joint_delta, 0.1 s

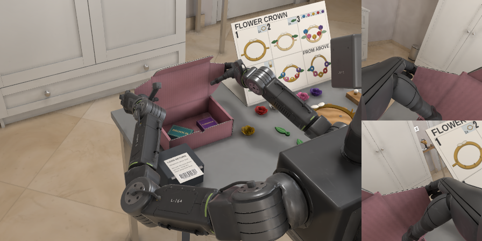R joints 44 12 -25 75 5 -47 94, 750 -124 143, 62 63 -47, 71 -70 0, 81, tips 12 -11 103, 18 89 104, 3 89 105, -11 90 102, -23 88 86. L joints 55 29 -50 74 16 -40 113, 753 155 145, 61 -64 -47, -73 -69 0, 81, tips 13 11 103, 18 -87 105, 3 -89 106, -11 -90 102, -24 -88 86. Torso joints 598. Base. Camera -352 608 1007, 68 -37 -63, -47 -88 1

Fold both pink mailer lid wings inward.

R503485498492461490530500t500501500i500499500m500500500r500499500l500500500 L499481507492467480522500t500499500i500498499m500501500r500499500l501501500 B500500500
